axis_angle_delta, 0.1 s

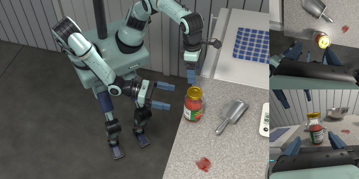R 459 64 97, 64 76 -9, 77 -64 5, 94. L 480 160 209, 17 0 -99, 72 -68 12, 79. Camera 1249 -382 1253, -60 23 -77, 44 90 -7

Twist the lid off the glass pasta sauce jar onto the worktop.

right position: 0.6 0.2 -0.6; rotation: 0.59 0.27 -0.76 4.9
left position: 0.5 -0.1 -0.2; rotation: 0.13 -0.08 -0.99 4.1
